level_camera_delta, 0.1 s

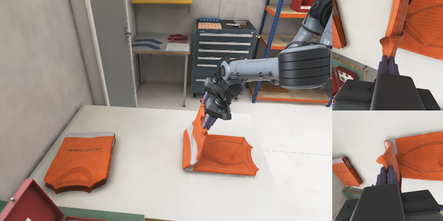R 195 605 914, -34 94 3, 93 34 -9, 7. L 174 605 730, -34 94 4, 94 34 -10, 7. Base. Camera 869, 0 58 81, 100 0 0

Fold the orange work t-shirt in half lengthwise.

R505504499500500501497 L506504499500500500501 B500500500
